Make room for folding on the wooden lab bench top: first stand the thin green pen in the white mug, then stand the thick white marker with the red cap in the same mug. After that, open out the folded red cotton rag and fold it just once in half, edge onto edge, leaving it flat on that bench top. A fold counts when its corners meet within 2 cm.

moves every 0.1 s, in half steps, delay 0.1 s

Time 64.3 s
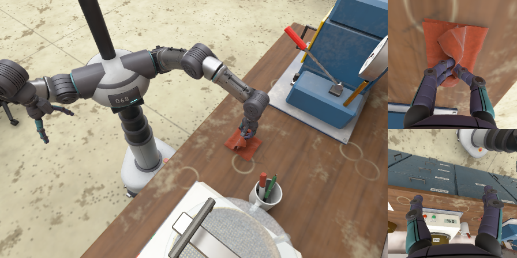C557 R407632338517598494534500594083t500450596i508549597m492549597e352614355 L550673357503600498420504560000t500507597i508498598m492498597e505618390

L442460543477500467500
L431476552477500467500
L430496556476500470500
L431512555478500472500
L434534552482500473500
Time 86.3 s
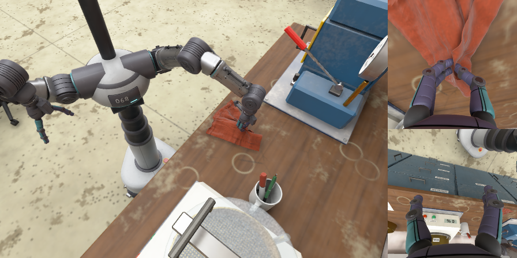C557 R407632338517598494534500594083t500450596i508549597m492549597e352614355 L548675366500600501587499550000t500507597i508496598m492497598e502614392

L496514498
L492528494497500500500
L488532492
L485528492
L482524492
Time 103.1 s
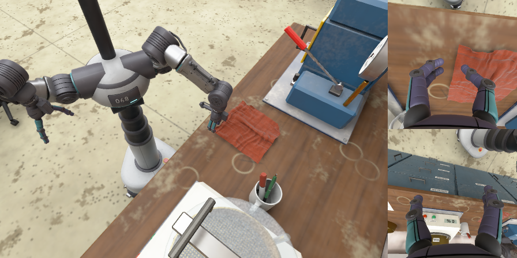C557 R407632338517598494534500594083t500450596i508549597m492549597e352614355 L522671365500600500560500580024t500518596i508483597m492483597e478604390

L554556522501500502500
L533558514
L515546505
L504530502
L501514502
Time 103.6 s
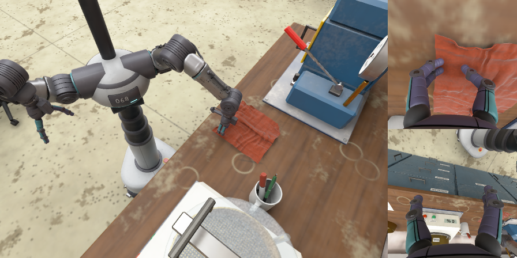C557 R407632338517598494534500594083t500450596i508549597m492549597e352614355 L532684369500600500560500580024t500518596i508483597m492483597e490610388

hold
hold
L482504489500496500500
L463504476500490500500
L454502469500488500500
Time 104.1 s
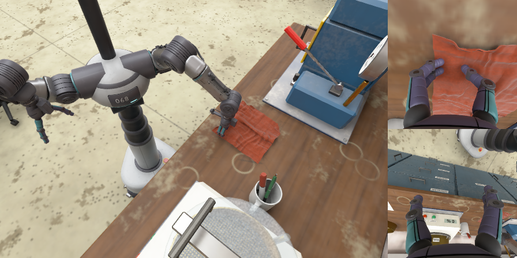C557 R407632338517598494534500594083t500450596i508549597m492549597e352614355 L531685368500600500560500580023t500518596i508484596m492484596e490610387

L454502469500490500500i500498501m500498501
L455502467500490500500
L455502467500488500500i500497501m500497501
L454504469501488502500t500499501i500497502
L459498472501492502500i500499501m500500501e480498499
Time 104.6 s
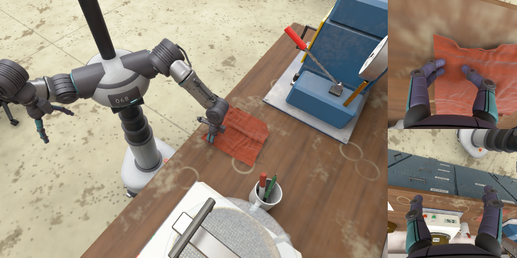C557 R407632338517598494534500594083t500450596i508549597m492549597e352614355 L520685360500600500551500586023t500519596i508485596m492485596e481611384

L490474485500506500500t500495500i500503501m500503501e507482517
L527452503500522500500t500496500i500501500m500502500e529474530
L560450517500540500500t500494498i500505499m500504499e549480532
L578462522500552500500t500491497i500508498m500507498e562494528
L586474526500556500500t500499500i500501500m500501500e569504527
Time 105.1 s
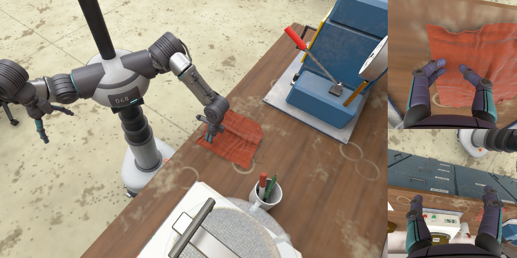C557 R407632338517598494534500594083t500450596i508549597m492549597e352614355 L522678358500600500562500579017t500514596i508486597m492486597e484607388

L589480526500558500500t500497499i500502499m500503499e572512527
L590486527500560500500t500503502i500498501m500498501e572520527
L590490527500560500500t500502501
L589494526500560500500i500498501
L584498523500556500500
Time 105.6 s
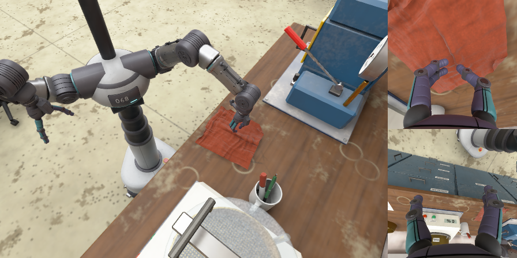C557 R407632338517598494534500594083t500450596i508549597m492549597e352614355 L545673365499600500593500536012t500512596i508489596m492489596e503611396

L553500515500534500500
hold
L500498500500502497500
hold
hold
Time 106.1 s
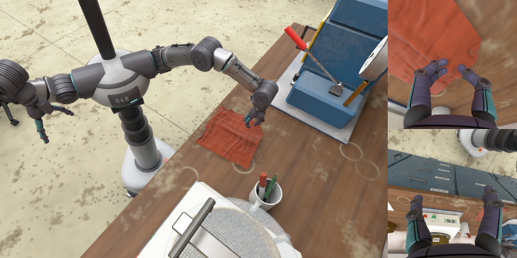C557 R407632338517598494534500594083t500450596i508549597m492549597e352614355 L557673368500600500599500510014t500513596i508488597m492488597e512618399

L512538508500494497500
L522572513499488496500
L518564511500490497500
L507538505t500502500i500498500m500498500
L503516500t500504500i500497500m500497500
